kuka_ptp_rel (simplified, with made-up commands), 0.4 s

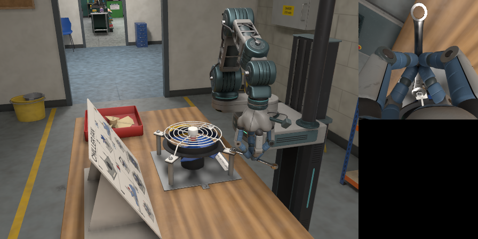R joints 7 -88 21 99 -1 60 96, 282 367 116, 0 -1 -100, 97 -25 0, 7, tips 0 -13 155, 14 0 155, 0 13 156, -14 0 156. Torso joints 597. Base. Camera 723 1159 597, -23 -90 -38, -97 25 -1

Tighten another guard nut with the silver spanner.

PTP_REL {A1 -0.93, A2 8.32, A3 2.81, A4 -4.38, A5 -0.50, A6 1.66, A7 28.01}
GRIP(0.0)
SET_base({forward 0.0, left 0.0, turn_left 0.05})
